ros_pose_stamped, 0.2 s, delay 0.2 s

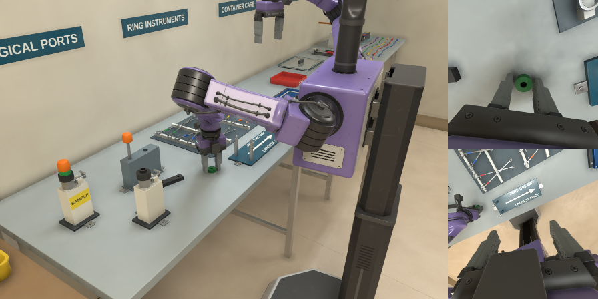R 358 -198 423, 0 0 -100, -34 -94 0, 94. L 439 85 15, 0 0 -100, -63 -78 0, 37. Base. Camera -119 1047 671, 41 -78 -47, -89 -46 0
right_pose: {position: {x: 0.3583, y: -0.1982, z: 0.4231}, orientation: {x: 0.985, y: -0.175, z: 0.002, w: 0.001}}
right_gripper: {position: 0.0940}
left_pose: {position: {x: 0.4386, y: 0.0852, z: 0.0148}, orientation: {x: -0.943, y: 0.334, z: 0.001, w: 0.000}}
left_gripper: {position: 0.0370}
base: {forward: 0.0000, left: 0.0000, turn_left: 0.000}

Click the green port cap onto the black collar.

right_pose: {position: {x: 0.3584, y: -0.1982, z: 0.4231}, orientation: {x: 0.985, y: -0.175, z: 0.001, w: 0.001}}
left_pose: {position: {x: 0.4389, y: 0.0876, z: 0.0266}, orientation: {x: -0.942, y: 0.334, z: 0.001, w: 0.001}}
left_gripper: {position: 0.0000}
